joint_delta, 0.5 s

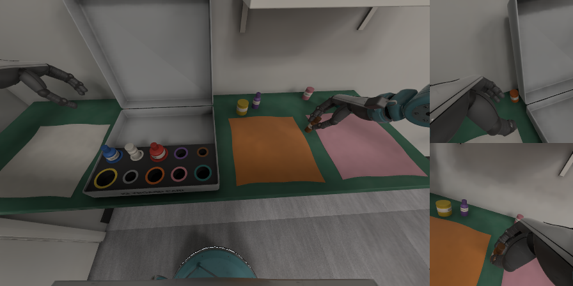R joints 102 84 -86 119 -106 46 -122, 557 -322 41, 6 41 -91, 99 -15 0, 13, tips 15 30 124, 21 58 125, 4 58 125. L joints 101 85 -71 102 97 -55 36, 583 393 122, 8 -49 -87, -99 -17 0, 53, tips 15 -13 124, 21 -81 125, 4 -81 126. Torso joints 115. Base. Camera 235 0 374, 59 0 -81, 0 -100 0

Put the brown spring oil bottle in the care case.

R518499522504530533488487t500509498i499496499m500497499 L500500500500500500500501t500500500i500500500m500500500 B500500500
